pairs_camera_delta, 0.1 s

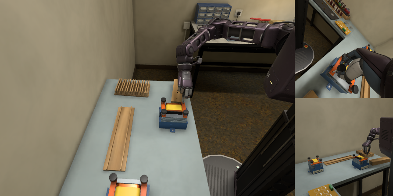R 180 -16 797, -2 73 68, 4 68 -73, 18, tips 13 23 104, 20 54 105, 5 54 105, -9 36 47, -18 35 43. Base. Camera 662, 1 -75 -66

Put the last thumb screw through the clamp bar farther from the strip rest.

position x=+0 y=+8 z=+7 grip=-15 thumb thumb_x=+0 thumb_y=+12 thumb_z=-3 index index_x=-1 index_y=-6 index_z=-2 middle middle_x=+0 middle_y=-7 middle_z=-3 ring ring_x=+0 ring_y=+0 ring_z=+0 little little_x=+0 little_y=+0 little_z=+0 | base forward=+0 left=+0 turn_left=+0.0
